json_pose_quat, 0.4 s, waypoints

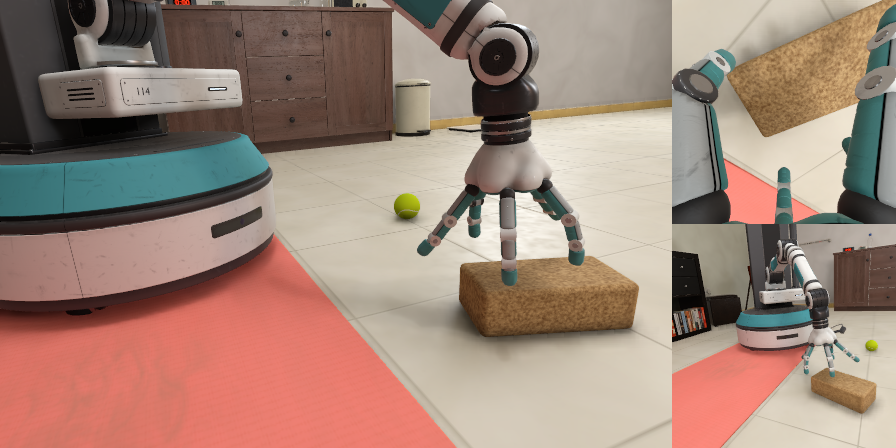R 762 27 121, 7 7 -99, 69 -72 0, 150, tips 0 -83 147, 111 -36 131, 49 67 147, -48 67 147, -111 -36 131. Camera 822 -575 342, -46 83 -30, 88 47 -5
{"arm": {"position": [0.762, 0.027, 0.121], "rotation": [0.020, -0.927, -0.371, -0.048], "gripper": 0.150, "thumb": [0.000, -0.083, 0.147], "index": [0.111, -0.036, 0.131], "middle": [0.049, 0.067, 0.147], "ring": [-0.048, 0.067, 0.147], "little": [-0.111, -0.036, 0.131]}}

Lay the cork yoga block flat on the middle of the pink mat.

{"arm": {"position": [0.788, 0.051, 0.108], "rotation": [0.013, -0.965, -0.257, -0.060], "index": [0.114, -0.037, 0.128], "little": [-0.114, -0.037, 0.128]}}
